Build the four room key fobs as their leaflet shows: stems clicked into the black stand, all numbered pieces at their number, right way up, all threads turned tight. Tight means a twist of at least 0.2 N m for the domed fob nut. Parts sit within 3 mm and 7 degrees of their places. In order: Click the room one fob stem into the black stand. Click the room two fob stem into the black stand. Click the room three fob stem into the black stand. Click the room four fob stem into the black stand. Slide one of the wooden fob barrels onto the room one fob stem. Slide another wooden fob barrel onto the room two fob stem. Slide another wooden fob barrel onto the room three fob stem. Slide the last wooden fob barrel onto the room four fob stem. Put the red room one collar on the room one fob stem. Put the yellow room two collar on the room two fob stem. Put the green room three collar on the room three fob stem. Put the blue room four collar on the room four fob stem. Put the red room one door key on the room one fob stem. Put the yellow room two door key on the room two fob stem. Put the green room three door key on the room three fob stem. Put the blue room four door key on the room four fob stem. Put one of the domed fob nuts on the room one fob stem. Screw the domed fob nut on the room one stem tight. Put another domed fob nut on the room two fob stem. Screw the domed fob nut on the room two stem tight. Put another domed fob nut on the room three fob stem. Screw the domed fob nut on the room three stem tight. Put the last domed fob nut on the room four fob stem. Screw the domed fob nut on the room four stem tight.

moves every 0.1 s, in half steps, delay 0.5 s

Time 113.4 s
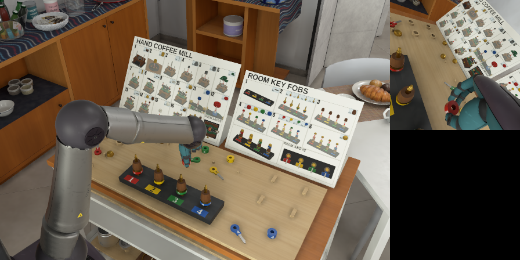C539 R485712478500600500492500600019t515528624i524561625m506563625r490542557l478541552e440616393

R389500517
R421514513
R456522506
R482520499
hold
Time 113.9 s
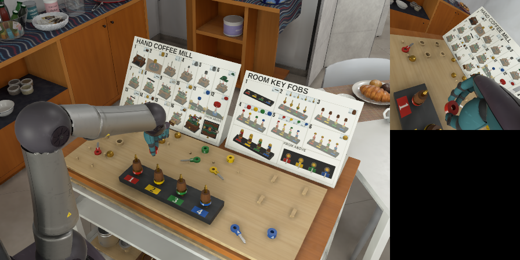C539 R458706482500600500494500600019t515528624i524561625m506563625r490542556l478542551e427613386

hold
hold
hold
hold
R500506498
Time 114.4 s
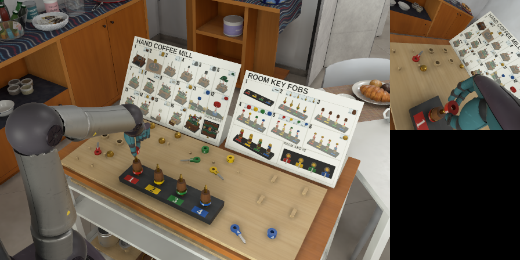C539 R448709484500600500494500600019t515528624i524561625m506563625r490542556l478542551e425613386

R500514498502502500500
R500520496504502500500
R500520496
R500518498
R500516498
R500514498
R500510498
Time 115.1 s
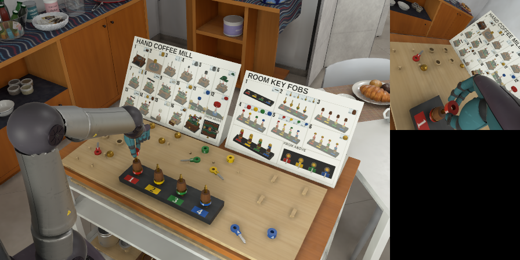C539 R448711484500600501495499600019t515528624i524561625m506563625r490542556l478542551e426613386

R500506498
hold
hold
hold
R500506498
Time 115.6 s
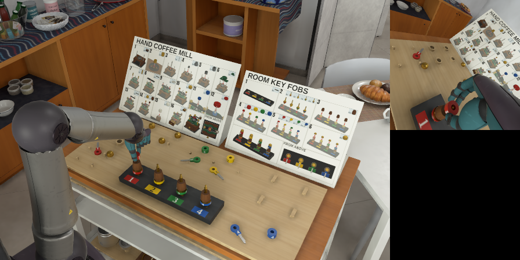C539 R448715484500600502495498600019t515528624i524561625m506563625r490542556l478542551e427613388

R500514498
R500518496
R500516496
hold
R500504498
R500500498
